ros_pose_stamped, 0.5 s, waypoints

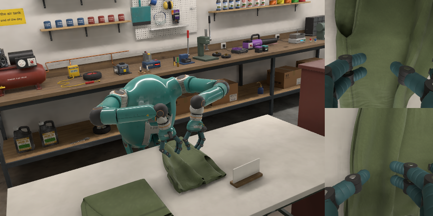R 528 -154 81, 5 18 -98, 7 98 18, 28, tips 0 -22 145, 12 23 146, -12 24 146. L 538 -36 78, 1 -18 -98, -7 -98 18, 34, tips 0 25 145, 12 -26 146, -12 -25 146. Base. Camera 1664 -829 781, -82 46 -33, 51 85 -8
right_pose: {position: {x: 0.5283, y: -0.1542, z: 0.0806}, orientation: {x: 0.037, y: 0.995, z: 0.092, w: 0.020}}
right_gripper: {position: 0.0282}
right_thumb: {thumb_x: 0.0000, thumb_y: -0.0216, thumb_z: 0.1446}
right_index: {index_x: 0.0115, index_y: 0.0234, index_z: 0.1462}
right_middle: {middle_x: -0.0115, middle_y: 0.0241, middle_z: 0.1460}
left_pose: {position: {x: 0.5385, y: -0.0361, z: 0.0782}, orientation: {x: 0.995, y: -0.032, z: 0.009, w: 0.092}}
left_gripper: {position: 0.0336}
left_thumb: {thumb_x: 0.0000, thumb_y: 0.0252, thumb_z: 0.1453}
left_index: {index_x: 0.0115, index_y: -0.0258, index_z: 0.1462}
left_middle: {middle_x: -0.0115, middle_y: -0.0251, middle_z: 0.1463}
base: {forward: 0.0000, left: 0.0000, turn_left: 0.000}

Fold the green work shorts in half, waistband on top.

right_pose: {position: {x: 0.5202, y: -0.1596, z: 0.0558}, orientation: {x: 0.047, y: 0.992, z: 0.120, w: 0.012}}
right_gripper: {position: 0.0094}
right_thumb: {thumb_x: 0.0000, thumb_y: -0.0092, thumb_z: 0.1421}
right_index: {index_x: 0.0115, index_y: 0.0128, index_z: 0.1438}
right_middle: {middle_x: -0.0115, middle_y: 0.0137, middle_z: 0.1443}
left_pose: {position: {x: 0.5273, y: -0.0489, z: 0.0524}, orientation: {x: 0.992, y: -0.043, z: -0.004, w: 0.122}}
left_gripper: {position: 0.0203}
left_thumb: {thumb_x: 0.0000, thumb_y: 0.0189, thumb_z: 0.1453}
left_index: {index_x: 0.0115, index_y: -0.0184, index_z: 0.1462}
left_middle: {middle_x: -0.0115, middle_y: -0.0178, middle_z: 0.1463}
base: {forward: -0.0001, left: 0.0001, turn_left: 0.000}
